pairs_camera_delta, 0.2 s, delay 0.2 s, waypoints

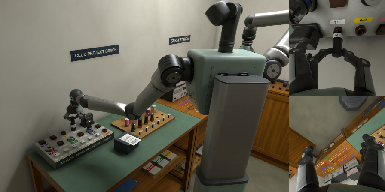R 639 -185 1402, -4 92 38, -99 2 -14, 126, tips 0 -75 145, 23 74 147, 0 74 147, -23 74 147. L -475 148 1415, -33 65 69, -77 24 -59, 18, tips 0 19 143, 23 -78 145, 0 -17 145, -23 -78 145. Base. Camera 845, 4 -92 -38

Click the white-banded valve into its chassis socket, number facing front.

R: position x=+1 y=+0 z=-1 rotation rx=+0.1 ry=+0.0 rz=+0.1 | L: position x=+1 y=-6 z=-3 rotation rx=+0.1 ry=+0.1 rz=+0.2 grip=-15 thumb thumb_x=+0 thumb_y=-35 thumb_z=-21 index index_x=+0 index_y=+0 index_z=+0 middle middle_x=+0 middle_y=+49 middle_z=-39 ring ring_x=+0 ring_y=+0 ring_z=+0 | base forward=+0 left=+0 turn_left=+0.0
